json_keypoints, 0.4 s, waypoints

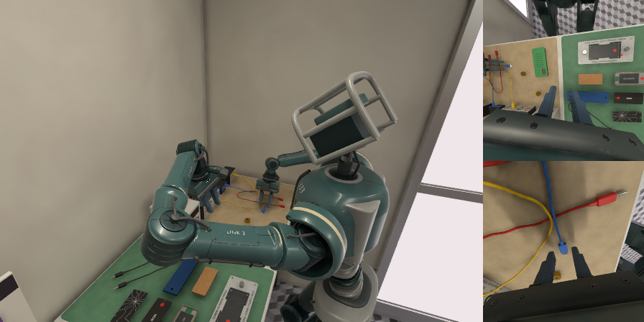R 394 -267 38, -6 34 -94, -98 -19 -1, 32. L 374 159 287, -18 -25 -95, 2 97 -26, 28. Base. Camera -66 693 775, 48 -76 -43, -84 -54 3
{"right": {"points": [400.5, -307.7, 150.5, 418.9, -261.6, 38.2, 368.2, -271.6, 37.7]}, "left": {"points": [394.6, 189.0, 401.4, 374.1, 182.0, 280.9, 373.0, 135.3, 293.5]}, "base": [0.0, 0.0, 0.000]}

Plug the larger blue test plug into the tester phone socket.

{"right": {"points": [400.4, -303.6, 125.1, 419.2, -257.6, 12.9, 368.4, -267.3, 12.3]}, "left": {"points": [394.5, 188.7, 401.7, 373.7, 181.8, 281.2, 372.7, 135.1, 293.8]}}
